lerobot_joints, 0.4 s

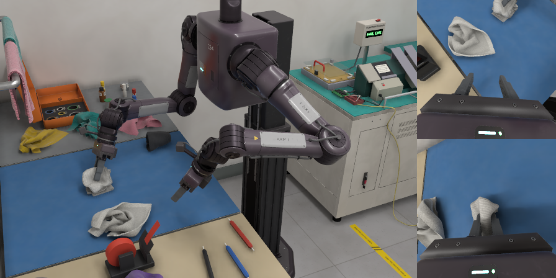R joints 9 4 -12 96 -46 -65 61, 545 -45 821, 45 33 -83, 8 -94 -33, 18. L joints -39 48 30 136 -69 -17 55, 343 250 891, 40 -40 -82, -71 -71 0, 59. Torso joints 733. Base. Camera 734 1333 1744, -36 -79 -50, -91 41 -1
{"right_j1.pos": 9.2, "right_j2.pos": 3.5, "right_j3.pos": -12.4, "right_j4.pos": 95.5, "right_j5.pos": -45.8, "right_j6.pos": -64.7, "right_j7.pos": 61.3, "right_grip.pos": 16, "left_j1.pos": -39.3, "left_j2.pos": 47.6, "left_j3.pos": 29.6, "left_j4.pos": 136.3, "left_j5.pos": -68.9, "left_j6.pos": -17.4, "left_j7.pos": 55.2, "left_grip.pos": 54, "t1.pos": 732.7, "forward.pos": 0.0, "left.pos": 0.0, "turn_left.pos": 0.0}

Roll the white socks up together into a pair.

{"right_j1.pos": 17.4, "right_j2.pos": 10.6, "right_j3.pos": -32.5, "right_j4.pos": 95.1, "right_j5.pos": -31.1, "right_j6.pos": -75.7, "right_j7.pos": 61.8, "right_grip.pos": 14, "left_j1.pos": -39.3, "left_j2.pos": 47.6, "left_j3.pos": 29.6, "left_j4.pos": 136.3, "left_j5.pos": -68.9, "left_j6.pos": -17.4, "left_j7.pos": 55.2, "left_grip.pos": 54, "t1.pos": 732.8, "forward.pos": 0.0, "left.pos": 0.0, "turn_left.pos": 0.0}
